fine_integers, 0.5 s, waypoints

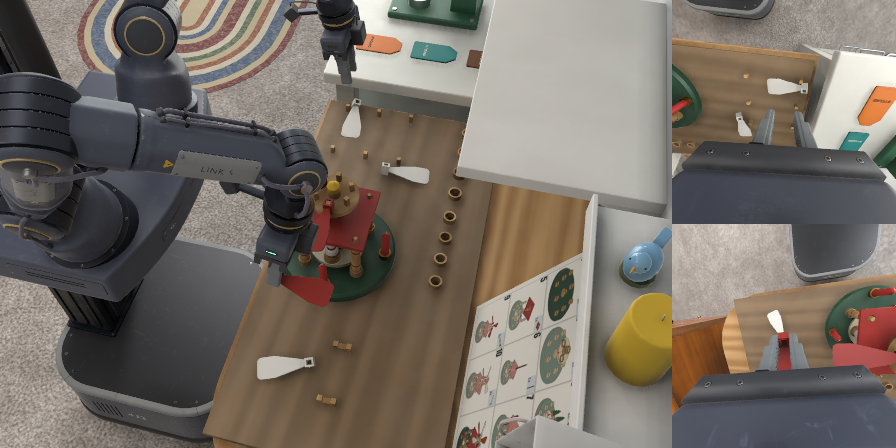R 421 -196 214, -16 -17 -97, 3 98 -18, 14. L 402 323 155, 14 0 -99, 0 100 0, 27. Base. Camera 672 -711 1106, -17 56 -81, 97 25 -3
42123,-19645,21426,-725,-29720,2585,1450,40234,32272,15531,-10,29971,3,2743,0,0,0

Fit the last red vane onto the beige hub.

47532,-2889,25567,6433,-30417,363,962,40241,32294,15528,-8,29968,0,2743,-13,-1,-4
